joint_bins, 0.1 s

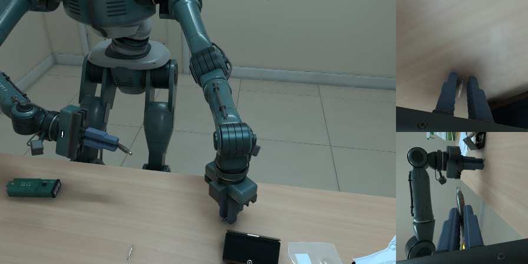R joints 66 10 -86 65 -25 31 -19, 524 171 127, 5 98 -19, 28 -19 -94, 7. L joints 59 25 -11 33 22 -94 122, 587 446 12, -2 0 -100, 68 74 -1, 16. Torso joints 324. Camera 1139 472 631, -80 -14 -58, -17 99 0

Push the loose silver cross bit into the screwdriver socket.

128 128 128 128 128 128 128 1 128 128 128 129 128 128 128 0 128
